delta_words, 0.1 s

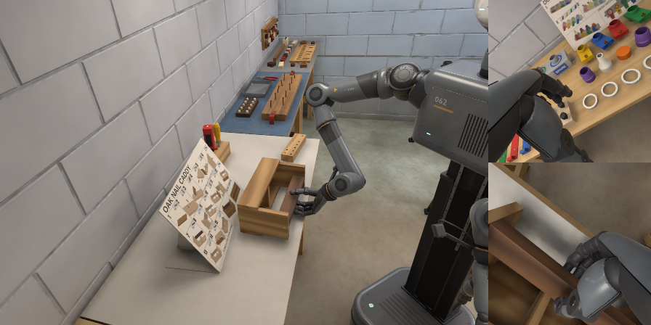R 123 824 935, -93 12 35, 14 99 2, 38, tips 17 20 124, 26 74 125, 6 74 124, -15 75 121. L 395 662 344, 0 100 0, 21 0 98, 96, tips 16 10 123, 29 -102 125, 6 -104 124, -18 -104 121. Base. Camera 892, -5 57 82, 100 8 0

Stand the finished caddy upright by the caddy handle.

R left 1 away 1 close 1t500500500i500499500m500499500r500500500 L right 0 close 1t500500500i500499500m500500500r500500500 B500500500
